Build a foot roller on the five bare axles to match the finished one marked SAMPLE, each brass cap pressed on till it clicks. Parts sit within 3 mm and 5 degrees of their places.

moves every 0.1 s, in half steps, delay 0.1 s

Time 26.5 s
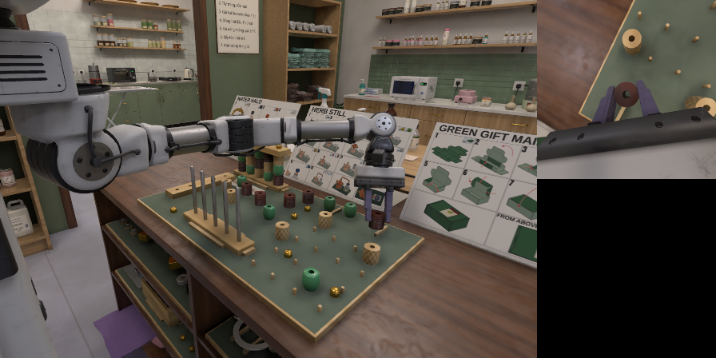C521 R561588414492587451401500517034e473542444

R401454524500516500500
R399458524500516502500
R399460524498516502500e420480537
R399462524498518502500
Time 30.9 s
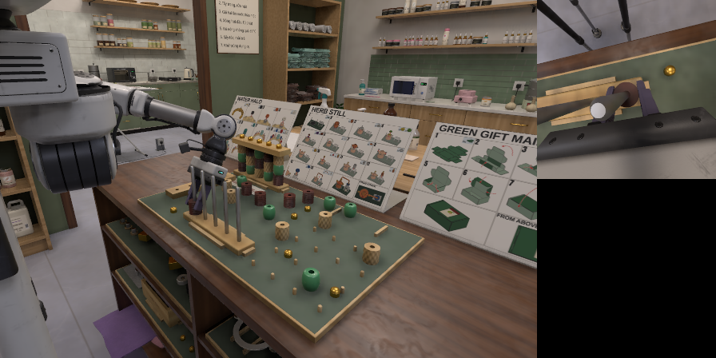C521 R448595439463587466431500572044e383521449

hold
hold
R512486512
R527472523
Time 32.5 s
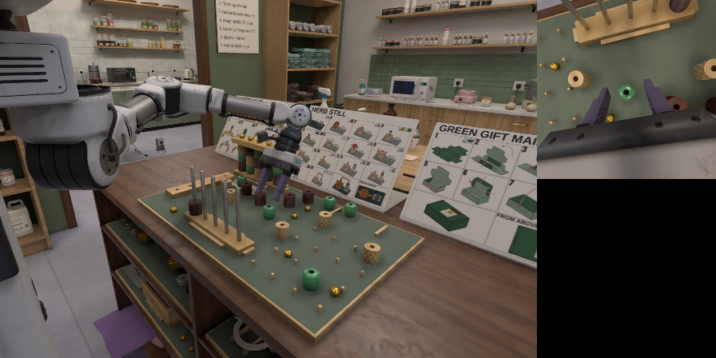C521 R499588442463586465431500573056e431523458

hold
hold
hold
R498520496
R496540492
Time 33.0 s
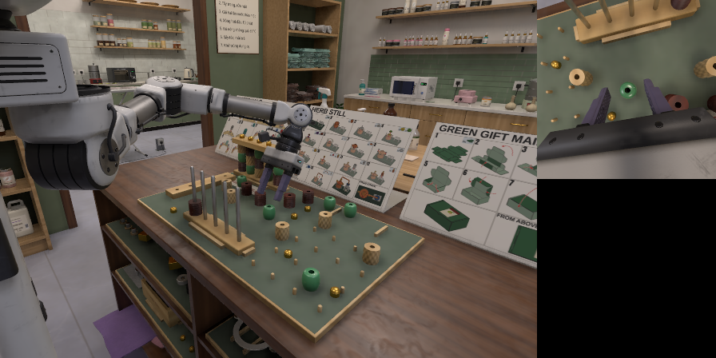C521 R499588442464587466431500572056e431524458

R496550494
R498548496500500500466
R500534500
R500518500
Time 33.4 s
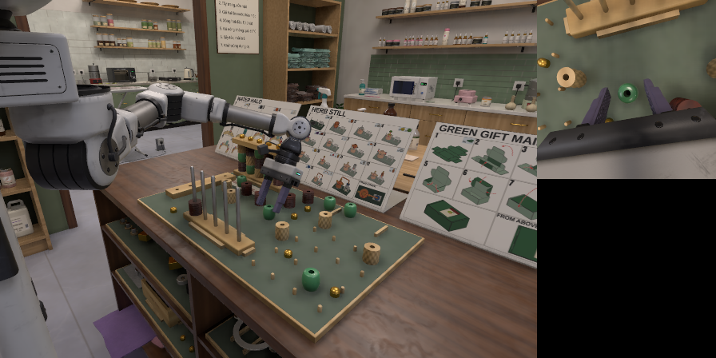C521 R499599441463586466431500573055e432529459

R500508500
hold
hold
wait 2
R500482500
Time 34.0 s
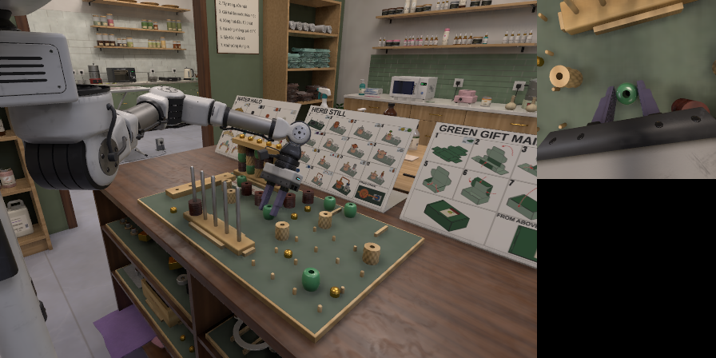C521 R499600441464586465431500572034e432530459

R494460498
R476436493
R454422488e452450496
R445416486e442442492
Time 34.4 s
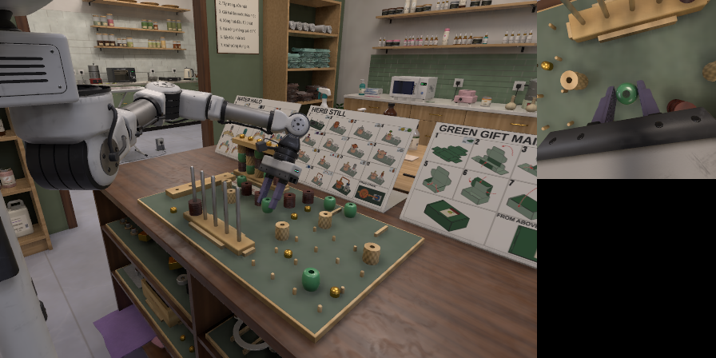C521 R495590440464587466431500573034e425522458

R441416486
R437418483
R435420483
R429426483
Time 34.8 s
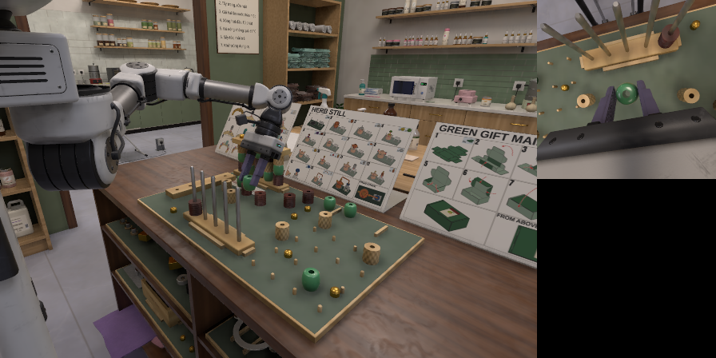C521 R482572437464587466431500573034e411512455

R425432481e425458473
R419446479e419466469
R417462479e419478467
R431482483e431488471
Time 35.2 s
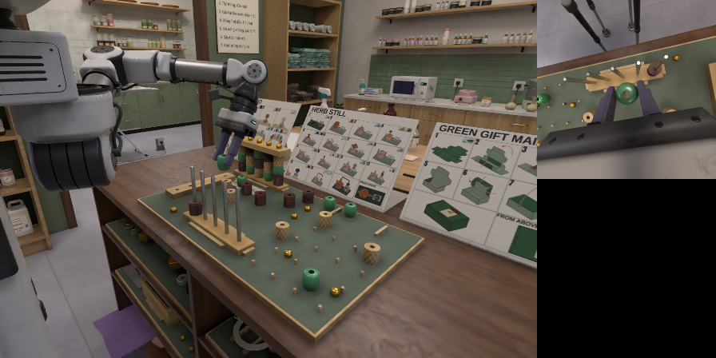C521 R465559432464587466431500572034e394505448

R450494488
R474500493
hold
hold
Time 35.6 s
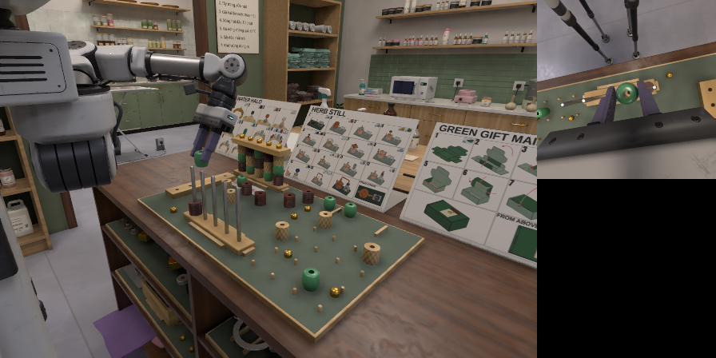C521 R456558430463587466431500573034e387504446

hold
R500512500
R500524502
R500532502
